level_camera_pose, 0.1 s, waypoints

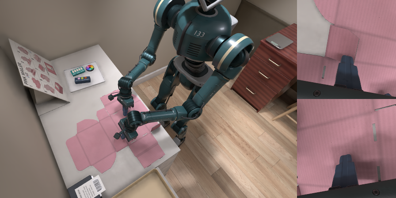R -92 945 560, -3 93 -37, -59 28 76, 0. L -88 921 400, -30 95 -1, -53 -16 83, 0. Base. Camera 977, 4 81 58, 100 -5 0
R477736390497593463441528576000 L478730350470595499447484583000 B500500500

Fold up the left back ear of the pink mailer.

R475737419483596478442508581000 L482736369464591518453465581000
